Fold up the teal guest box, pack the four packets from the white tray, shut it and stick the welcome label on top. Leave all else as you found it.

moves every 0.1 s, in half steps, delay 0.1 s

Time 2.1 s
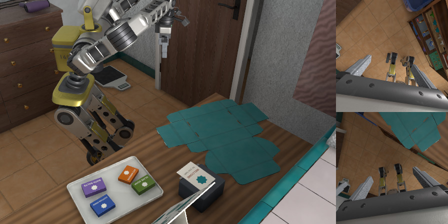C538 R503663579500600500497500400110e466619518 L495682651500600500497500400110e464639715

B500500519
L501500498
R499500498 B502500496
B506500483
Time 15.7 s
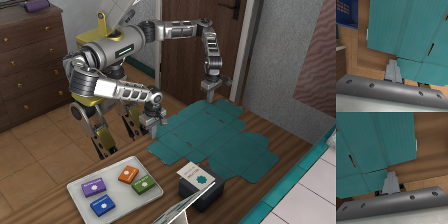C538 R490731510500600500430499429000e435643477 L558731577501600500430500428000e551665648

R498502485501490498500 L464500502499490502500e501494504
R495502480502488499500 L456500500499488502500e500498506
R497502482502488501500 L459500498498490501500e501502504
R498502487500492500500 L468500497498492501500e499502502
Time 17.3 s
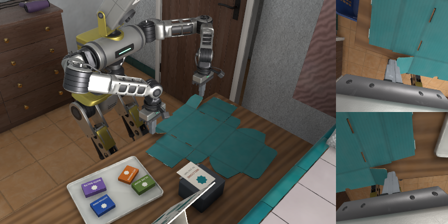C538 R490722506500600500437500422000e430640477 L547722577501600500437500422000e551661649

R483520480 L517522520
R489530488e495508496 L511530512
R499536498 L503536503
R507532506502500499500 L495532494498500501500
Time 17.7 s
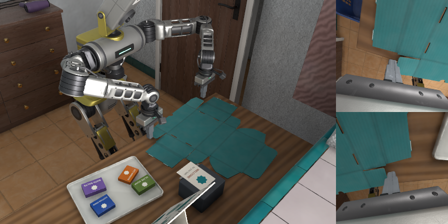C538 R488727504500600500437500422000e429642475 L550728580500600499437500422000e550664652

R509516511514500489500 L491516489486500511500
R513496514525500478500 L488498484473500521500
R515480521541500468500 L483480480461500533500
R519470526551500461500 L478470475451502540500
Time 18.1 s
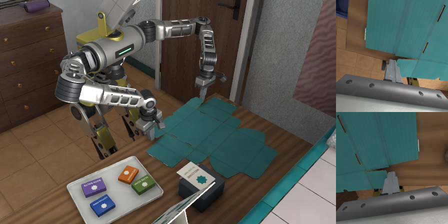C538 R490728506514597518439522424000e420648472 L548728578486597482439477424000e548666659

R525466534554500457500 L472466467446502543500
R533468543549500460500 L466468459449502539500e485510531
R537472544531500473500e492522498 L465472455468500524500
R540476549511500491500e535486502 L461476449
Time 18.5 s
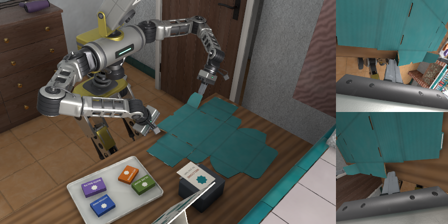C538 R496721514538580547450560438000e408657470 L542721570462580453450440438000e545668665

R539490551489500509500e577464508 L459490448510500493500
R537508546472500523500e606446521 L463506454529500479500
R533518539459500532500e631430542 L467518461541500468500
R525528530455500535500e635436560 L476528468544498463500
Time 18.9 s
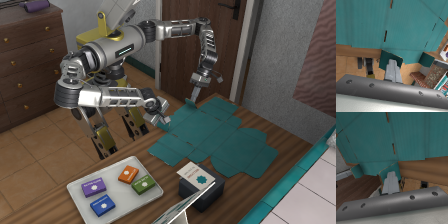C538 R504721524525591532443541429000e430646475 L533722560474591468442459429000e551665649

R519534522466500525500e603464553 L482532476531498472500
R514536517483500514500 L489534482517498486500
R506524508494500505500 L494524492
hold
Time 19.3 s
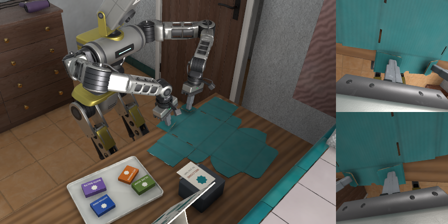C538 R507728528513598516439521424000e446642483 L530728556487598483439479424000e553663635

R499500502 L500500500500500500500
R499500502500500500500
hold
R500500500
R500498500 L501498502
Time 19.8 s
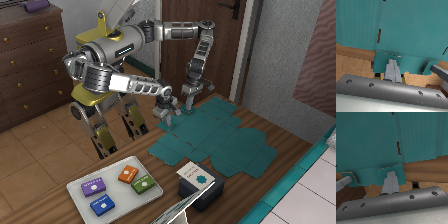C538 R507728528513598516439521424000e446642483 L530728556487598484439479424000e553663635

R499478498 L507480510
R494456492497502503500 L517458522503500497500
R478444475491502508500 L531440542511502491500
R464442458486500513500 L545436559517502486500
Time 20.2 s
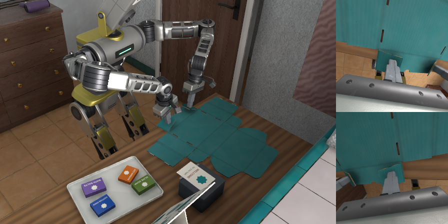C538 R506722526512598514438518424000e443638482 L533722559489598485438481424000e553659639

R459452447482500513500e466462503 L550450556519500485500
R463466441482500513500e472470502 L549470546518500489500
R481486436488500511500e482490497 L559492526513500491500
R506504431494500507500 L572508504
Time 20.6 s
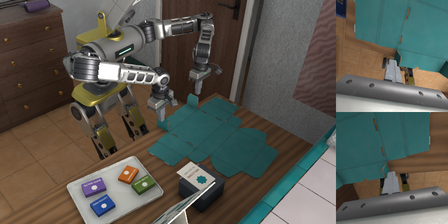C538 R498712515502600502437503423000e436632482 L544712570498600498437497423000e552655644

R528518417497500503500 L589520486503500497500
R543526402 L604526478
R553532397 L611532470
R560536401e541544502 L609534461
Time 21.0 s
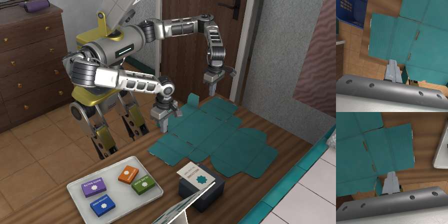C538 R505716495500600501437501423000e439640480 L564717567500600500437500422000e553658637

R574540411e560546515 L599538447
R581542423 L587542438
R574538445 L567540440
R560532465 L546532451
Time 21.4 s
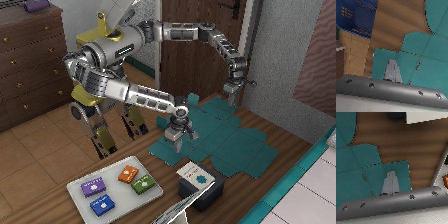C538 R520725477499600501437500423000e453651484 L585725556499600500437500422000e552663618

R537528486 L523528469
R521526500 L508524481
R514516508 L496516486
R513502512 L491502487500500500500
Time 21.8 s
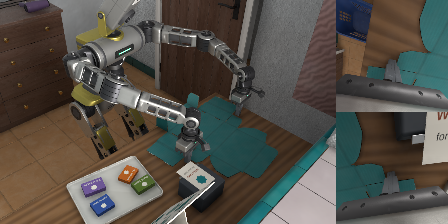C538 R527731474500600501437500423000e459657488 L589731550500600500437500423000e550667611

R509488511 L493488490
R504476507 L496474493
R505466510 L492466491
R509464513 L489464488
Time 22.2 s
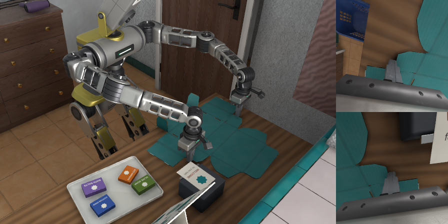C538 R528728475500600500437500423000e459655488 L588727549500600500437500422000e550665610

R511466514 L487468486
R511472514 L489474486
R499490498 L501490502
R486506483 L514506517
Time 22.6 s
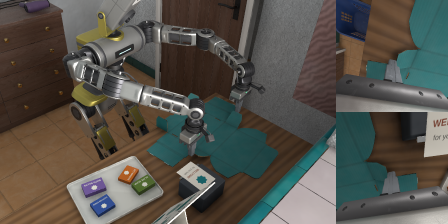C538 R529721477500600500437500423000e459653489 L586721547500600500437500423000e550662610

R483522478 L517522520
R489532486 L511532514
R499536498 L503536503
R504532507501500498500 L495532494498500501500
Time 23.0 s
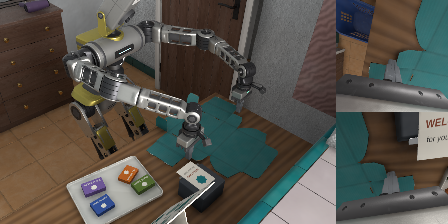C538 R527727474500600500437500423000e458656487 L589727550500600500437500422000e550665611

R509516513512500489500 L489516486486500511500
R512498516527500479500 L486496483473500521500
R515480519541500468500e459510467 L487480482459500532500
R519472526546498463500e456522466 L481472478454500537500
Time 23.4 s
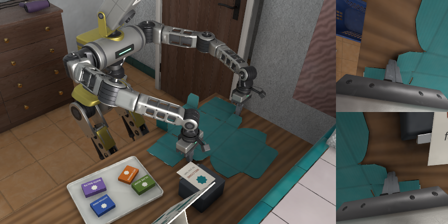C538 R528729476511599513437517424000e452658482 L587728548489598486438482424000e551669615

R519476526538498469500e465526475 L480476475462500531500
R518486524527498479500e481518488 L482486476473502521500
R515490519522498483500e490518493 L487492482478502517500
R511486514519500485500 L489488486481500515500
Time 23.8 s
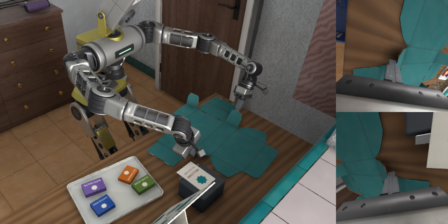C538 R532724480530588537445548432000e447663479 L584724544470588462444452432000e552672618

R509488513518500487500 L487486486483500514500e494538498
R513486518516500488500 L485484481486500513500e490546491
R526482533509500492500 L473484469491498508500e495530490
R539484547498500501500 L463484454501500498500
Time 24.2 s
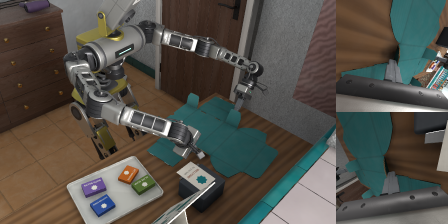C538 R534721483538579547450561439000e446665478 L581721540461579453450439438000e550679617

R541496552483500514500 L461496449517500486500
R537512546467500526500 L463510454533500474500
R529524537456500535500 L469522462544500465500
R523530529457500533500 L477530471541500466500
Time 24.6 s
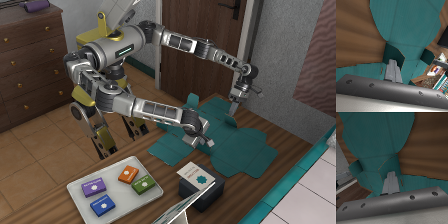C538 R543721494527590533443543430000e460659489 L573721530473590467443457430000e549675608

R517534520471500521500 L483536478527500479500
R511532512486500511500 L489532486514500489500
R505520506 L495518494
hold
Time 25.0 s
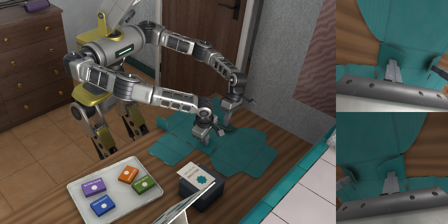C538 R546728498513598516438521424000e469661497 L569728526487598484438479424000e546675601

hold
hold
R495476494 L505478506
R486452485497502503500 L514454517503500497500
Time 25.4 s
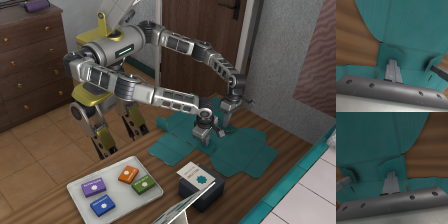C538 R546728498513598516439521424000e468659497 L569727526487598484438479424000e546674601

R469438464489502509500 L531438538511500491500
R455438447482500513500 L544438557518500487500
R447452439481500515500e475452486 L548450566519500485500
R440472441483500514500 L543470573517500486500
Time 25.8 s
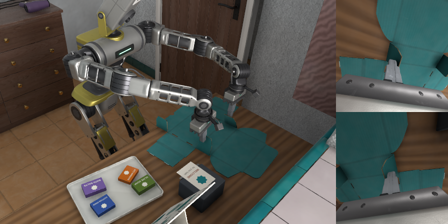C538 R538715489506600507437509423000e463650494 L577715536494600492437491423000e548666605

R424496447489500509500 L535496587511500491500
R406514452494500505500 L527516600
R394524455 L521526612
R391528458 L518530616502500501500
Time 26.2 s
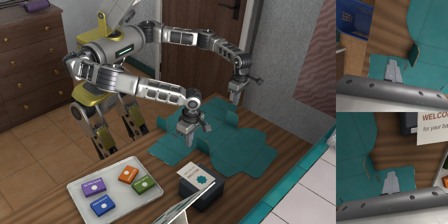C538 R520715478501600500437500423000e447644482 L584715555500600499437499423000e553667624

R399534468e408508452 L513534606
R412538481e419514464 L502540588
R434544498e442514477 L489544566
R453546511 L479548544
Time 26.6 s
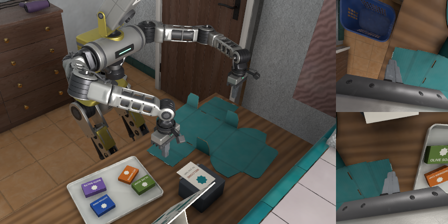C538 R500722472501600500436500423000e429646474 L586723577500600500437500423000e552671643

R475544514 L481544522
R493534510 L489532503
R505520512 L490518491
R511504514 L487504486
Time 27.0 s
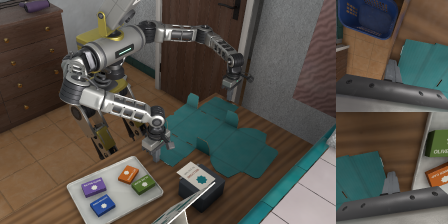C538 R495731475500600500437500423000e428649473 L583731581500600500437500423000e551673646

R511486512 L491486489
R507472506 L496472493
R508460509 L494462492
R511458514 L489458486
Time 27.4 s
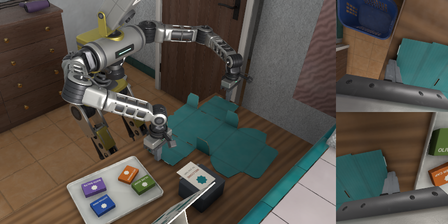C538 R497727476500600499436499423000e429647474 L581727579500600500437501422000e552672645

R515460519 L487460482
R519462522 L482464476
R520470525 L480470475
R517478520 L482476476
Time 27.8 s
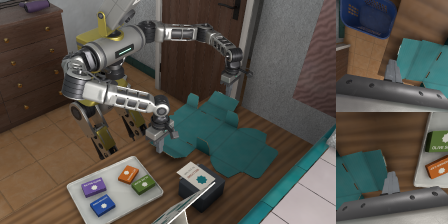C538 R499719479500600499436499423000e431643476 L579719576501600501437501422000e552669643

R503490503 L488476484
R489502486 L491478489
R477510472 L481492474
R473514465e473502492 L467510455
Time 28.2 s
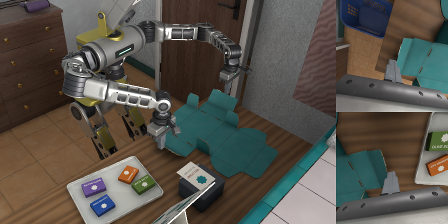C538 R499718479500600500437500423000e428644475 L576714573500600500437500423000e553668640

R476518468e481502494 L456526443
R485522481e489510495 L452538442
R492536491 L460552451
R499544498 L473558465
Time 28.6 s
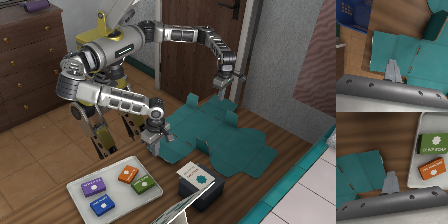C538 R494722473500600500437500423000e425646473 L567721561500600500437500423000e553672631

R500540500 L487552482
R499530502 L495540494
R500516500e503514497 L498524499
Re499508498
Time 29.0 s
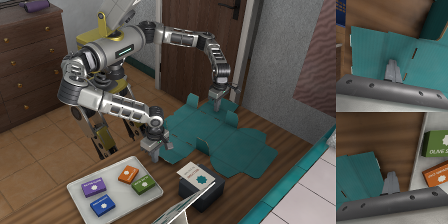C538 R494730473500600500437500423000e426649473 L564730558500600500437500423000e553675630

hold
hold
R510500509
R518500518
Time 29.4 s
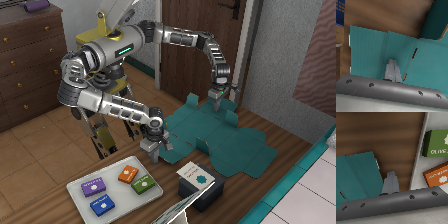C538 R494730473501600500437500423000e427649473 L564730558500600500437500423000e553675630

R516500517
R509498511
R508484509
R511468512
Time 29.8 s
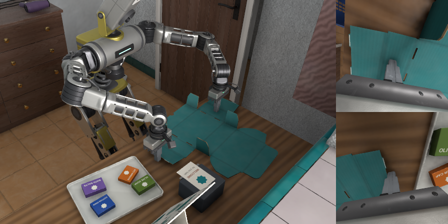C538 R497730476500600500436500423000e429649474 L564730558500600500437500423000e553675629

R519456520
R527452531 L500510500
R536458542505500497500
R542470550508500494500
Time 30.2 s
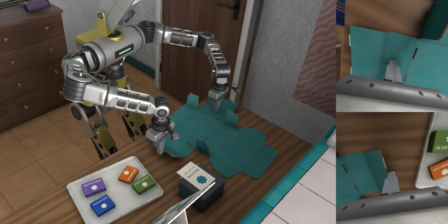C538 R500720481500600500437500423000e432645475 L564730558500600500437500423000e553675629

R546486555511500491500
R548502558516500488500
R545518553517500486500e522514504
R540534547516500488500
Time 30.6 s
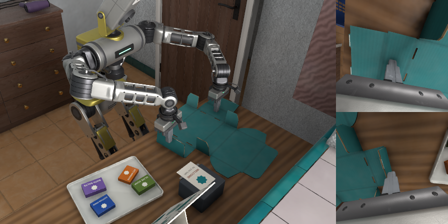C538 R510718492507599509437512423000e437646477 L564730558500600500437500423000e553675630

R531542536511500491500
R522542525508500494500
R511528514
R505508506
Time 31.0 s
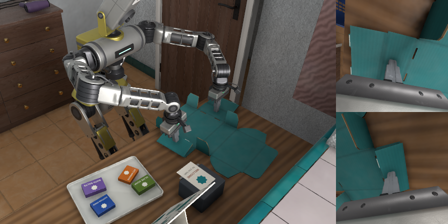C538 R515726499513598516438521424000e441651477 L564730558500600500437500423000e553675630

R502484501497500503500
R503466503492500506500
R513458512484500512500
R521460521478502517500 L500506500
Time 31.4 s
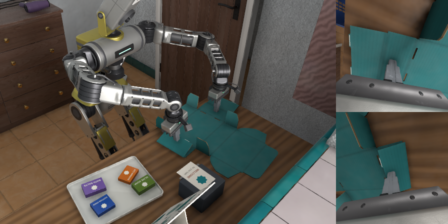C538 R516721500510599512437516424000e444647480 L564730558500600500437500423000e553675630

R531470522483518516500 L500490500
R537482515488538511513 L501470502
R550492506494566507500e556494545 L506458508
R562496501499588502523e557500548 L513460518
